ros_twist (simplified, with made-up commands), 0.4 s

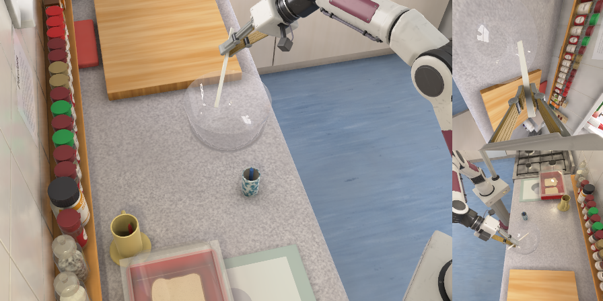R 766 -157 230, 64 28 -72, 36 71 60, 15. Camera 249 727 1117, 31 -54 -78, -85 -52 1

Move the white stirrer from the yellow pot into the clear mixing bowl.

twist: {linear: {x: -0.018, y: 0.034, z: -0.182}, angular: {x: 0.03, y: 0.13, z: -0.09}}
gripper: {position: 0.000}
